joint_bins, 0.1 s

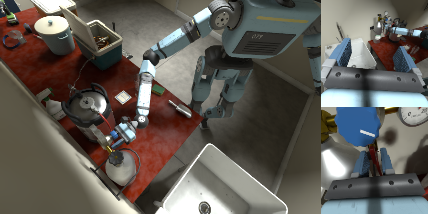R joints 8 52 -8 76 -44 -44 -81, 609 -809 339, 64 -77 0, -77 -64 0, 28. L joints 43 30 -26 125 -99 52 -16, 512 88 673, 30 -95 -7, -95 -29 -12, 94. Torso joints 497. Camera 838 -682 1075, -50 13 -86, 6 99 12

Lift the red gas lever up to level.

128 128 128 128 128 128 128 0 128 128 128 128 128 128 128 255 128
